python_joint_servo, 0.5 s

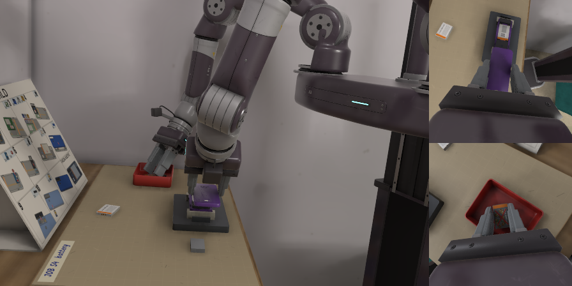R joints 52 53 45 75 96 35 13, 400 -411 43, 55 23 -80, 38 -93 -1, 33. L joints -11 49 34 78 63 46 26, 413 -25 122, -20 -61 -77, -94 33 -1, 47. Torso joints 845. Base. Camera 761 760 391, -41 -89 -21, -91 40 8
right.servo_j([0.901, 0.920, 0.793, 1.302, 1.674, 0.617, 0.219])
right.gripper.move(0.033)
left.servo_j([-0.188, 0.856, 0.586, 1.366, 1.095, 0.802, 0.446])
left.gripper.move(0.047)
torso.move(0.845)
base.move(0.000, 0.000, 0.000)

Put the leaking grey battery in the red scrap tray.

right.servo_j([0.902, 0.941, 0.792, 1.282, 1.678, 0.618, 0.216])
right.gripper.move(0.025)
left.servo_j([-0.189, 0.856, 0.585, 1.365, 1.095, 0.802, 0.448])
left.gripper.move(0.037)
